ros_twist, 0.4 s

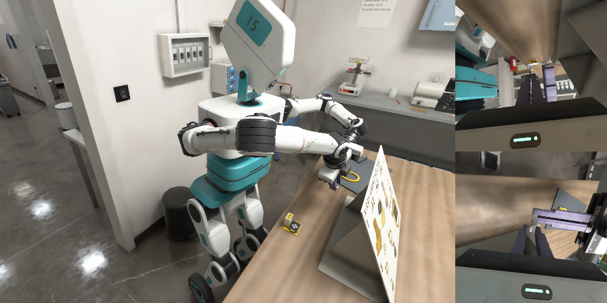R 400 153 115, -1 54 -84, 0 84 54, 22. L 355 150 133, 0 -84 -55, 100 0 0, 4. Base. Camera 612 -618 640, -63 60 -50, 68 74 3

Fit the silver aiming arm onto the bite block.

right_twist: {linear: {x: 0.001, y: 0.015, z: -0.023}, angular: {x: 0.00, y: 0.00, z: 0.00}}
right_gripper: {position: 0.022}
left_twist: {linear: {x: 0.000, y: 0.000, z: 0.000}, angular: {x: 0.00, y: 0.00, z: 0.00}}
left_gripper: {position: 0.000}
cmd_vel: {linear: {x: 0.000, y: 0.000}, angular: {z: 0.000}}
